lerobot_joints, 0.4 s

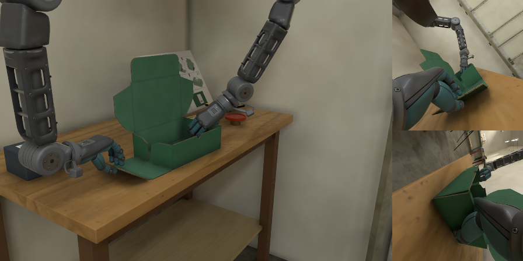R joints -54 10 -18 81 -44 21 -37, 17 -121 22, 59 -8 -80, 6 100 -5, 4, tips 13 39 123, 21 58 124, 4 58 124, -13 58 121. L joints -8 45 -74 50 -10 71 4, 21 259 39, 2 -62 -79, -2 79 -62, 10, tips 15 -34 125, 21 -60 125, 4 -59 125, -13 -59 122. Torso joints 736. Base. Camera -665 870 419, 55 -78 -30, -82 -57 1
{"right_j1.pos": -53.8, "right_j2.pos": 10.3, "right_j3.pos": -17.6, "right_j4.pos": 80.9, "right_j5.pos": -43.7, "right_j6.pos": 21.1, "right_j7.pos": -37.3, "right_grip.pos": 4, "right_thumb_x.pos": 13.0, "right_thumb_y.pos": 38.9, "right_thumb_z.pos": 122.6, "right_index_x.pos": 20.6, "right_index_y.pos": 58.1, "right_index_z.pos": 123.6, "right_middle_x.pos": 3.8, "right_middle_y.pos": 58.1, "right_middle_z.pos": 124.1, "right_ring_x.pos": -12.7, "right_ring_y.pos": 58.0, "right_ring_z.pos": 121.1, "left_j1.pos": -8.0, "left_j2.pos": 44.8, "left_j3.pos": -74.5, "left_j4.pos": 49.9, "left_j5.pos": -10.3, "left_j6.pos": 71.2, "left_j7.pos": 3.8, "left_grip.pos": 11, "left_thumb_x.pos": 15.0, "left_thumb_y.pos": -34.1, "left_thumb_z.pos": 124.6, "left_index_x.pos": 21.2, "left_index_y.pos": -60.5, "left_index_z.pos": 125.1, "left_middle_x.pos": 4.3, "left_middle_y.pos": -58.5, "left_middle_z.pos": 125.3, "left_ring_x.pos": -12.8, "left_ring_y.pos": -59.0, "left_ring_z.pos": 121.6, "t1.pos": 736.4, "forward.pos": 0.0, "left.pos": 0.0, "turn_left.pos": 0.0}

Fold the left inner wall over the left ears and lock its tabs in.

{"right_j1.pos": -53.6, "right_j2.pos": 9.4, "right_j3.pos": -16.5, "right_j4.pos": 79.8, "right_j5.pos": -43.7, "right_j6.pos": 23.0, "right_j7.pos": -39.0, "right_grip.pos": 0, "right_thumb_x.pos": 14.0, "right_thumb_y.pos": 59.9, "right_thumb_z.pos": 113.6, "right_index_x.pos": 20.2, "right_index_y.pos": 47.4, "right_index_z.pos": 119.4, "right_middle_x.pos": 4.8, "right_middle_y.pos": 51.2, "right_middle_z.pos": 121.1, "right_ring_x.pos": -12.4, "right_ring_y.pos": 55.5, "right_ring_z.pos": 120.2, "left_j1.pos": -8.4, "left_j2.pos": 45.6, "left_j3.pos": -74.4, "left_j4.pos": 51.8, "left_j5.pos": -10.2, "left_j6.pos": 70.0, "left_j7.pos": 3.8, "left_grip.pos": 0, "left_thumb_x.pos": 15.0, "left_thumb_y.pos": -38.7, "left_thumb_z.pos": 124.8, "left_index_x.pos": 21.2, "left_index_y.pos": -54.0, "left_index_z.pos": 125.2, "left_middle_x.pos": 4.3, "left_middle_y.pos": -50.4, "left_middle_z.pos": 125.5, "left_ring_x.pos": -12.8, "left_ring_y.pos": -50.7, "left_ring_z.pos": 121.6, "t1.pos": 736.2, "forward.pos": 0.2, "left.pos": 0.0, "turn_left.pos": 0.0}
